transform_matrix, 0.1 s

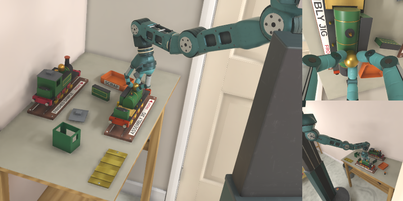R 530 309 130, 23 16 -96, 78 56 28, 20, tips 0 -20 152, 14 8 152, -16 9 152. Base. Camera -989 557 1013, 83 -18 -52, -13 -98 12
matrix: -0.586 0.778 0.228 0.530 0.810 0.563 0.162 0.309 -0.002 0.280 -0.960 0.130; gripper: 0.020; thumb: 0.000 -0.020 0.152; index: 0.014 0.008 0.152; middle: -0.016 0.009 0.152
base: 0.000 0.000 0.000

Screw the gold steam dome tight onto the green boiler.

matrix: -0.119 0.953 0.279 0.530 0.993 0.115 0.030 0.309 -0.004 0.281 -0.960 0.130; gripper: 0.006; thumb: 0.000 -0.009 0.148; index: 0.002 0.001 0.145; middle: -0.004 0.002 0.145
